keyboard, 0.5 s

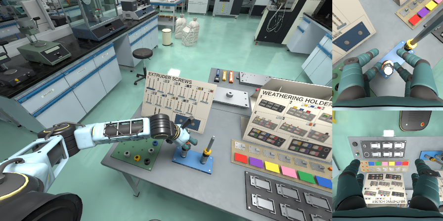R 502 254 72, 0 100 0, -95 0 32, 112, tips 19 -66 131, 19 66 131, -19 66 131, -19 -66 131. L 100 526 331, 54 79 29, 48 0 -88, 36, tips 19 26 131, 19 -26 131, -19 -21 133, -19 20 133. Base. Head 19 46. Camera 686, 0 72 70, 100 0 0

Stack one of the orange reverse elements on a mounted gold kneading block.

L> f3 z2 middle 0 -11 2 ring 0 10 2
